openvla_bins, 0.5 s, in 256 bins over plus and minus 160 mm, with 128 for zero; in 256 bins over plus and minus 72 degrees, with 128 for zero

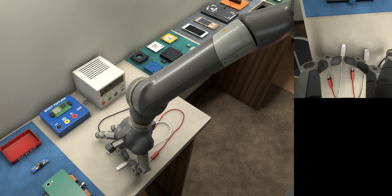R -58 196 836, -21 72 66, -62 -62 48, 8, tips 0 -17 157, 30 125 157, 0 14 160, -30 125 157. Camera 754, 0 -68 -74

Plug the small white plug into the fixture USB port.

128 128 128 128 128 128 0 128 131 128 128 128 128 128 123 128 128 128 128
